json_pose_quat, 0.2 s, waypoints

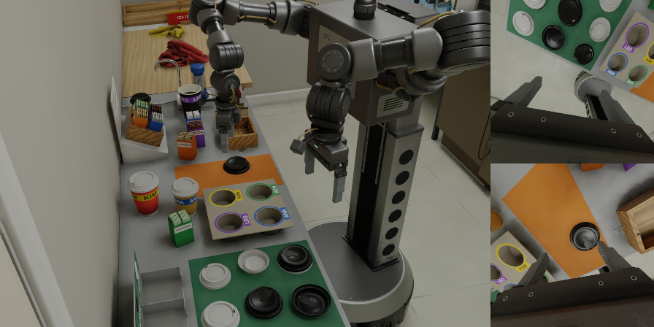R 472 -89 124, 2 3 -100, -54 -84 -4, 92. L 434 416 282, 0 0 -100, 0 -100 0, 110. Base. Camera 940 1158 955, -32 -76 -57, -91 41 -3
{"right": {"position": [0.472, -0.089, 0.124], "rotation": [0.019, -0.960, 0.281, -0.007], "gripper": 0.092}, "left": {"position": [0.434, 0.416, 0.282], "rotation": [0.000, -1.000, 0.000, 0.000], "gripper": 0.110}, "base": [0.000, 0.000, 0.000]}

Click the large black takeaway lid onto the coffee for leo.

{"right": {"position": [0.447, -0.101, 0.099], "rotation": [0.024, -0.972, 0.234, -0.005]}}
